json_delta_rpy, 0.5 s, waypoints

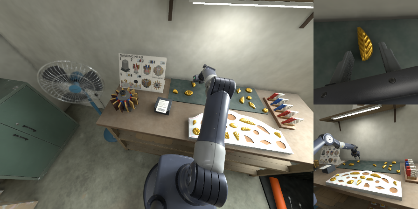R 830 -44 80, 55 11 -83, 26 -96 4, 47. Base. Camera 16 168 707, 60 12 -79, 19 -98 0

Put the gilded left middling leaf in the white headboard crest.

{"arm": {"position": {"x": 17.3, "y": 4.9, "z": -16.9}, "rotation": {"roll": 2.9, "pitch": -1.3, "yaw": -4.0}}}
